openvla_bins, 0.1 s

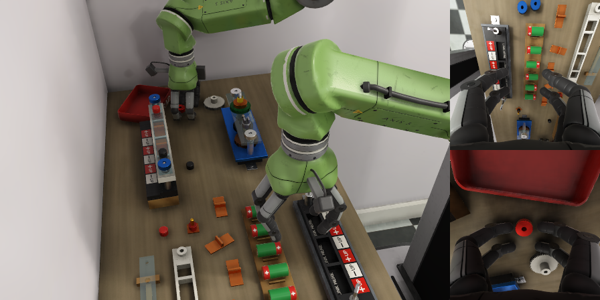R -96 -97 1155, 3 75 66, 9 -66 75, 35, tips 18 -25 131, 18 26 131, -18 24 131, -18 -23 130. L 108 107 681, 4 75 66, -98 15 -11, 56, tips 18 36 147, 18 -36 147, -18 -36 147, -18 36 147. Base. Camera 683, -3 -75 -66

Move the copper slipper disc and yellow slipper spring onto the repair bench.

128 124 124 128 128 128 70 128 128 128 128 128 128 128 128 128 128 128 128 128 128 128 128 128 128 114 128 128 128 128 128 128 128 128 128 128 128 128 128 128 128
